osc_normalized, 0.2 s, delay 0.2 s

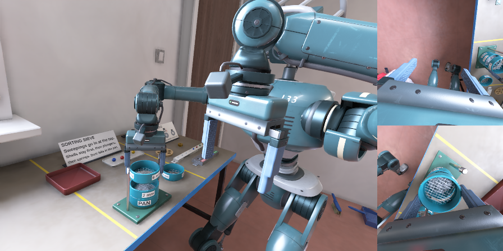R 451 -172 122, -1 0 -100, 90 -43 -1, 91. L 457 151 291, 0 0 -100, 0 -100 0, 110. Base. Camera 708 329 439, -61 -74 -28, -78 61 10

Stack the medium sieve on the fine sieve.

[0.000, 0.000, -0.059, 0.000, 0.000, 0.000, -0.56, 0.000, 0.000, 0.000, 0.000, 0.000, 0.000, -1.00, 0.000, 0.000, 0.000]
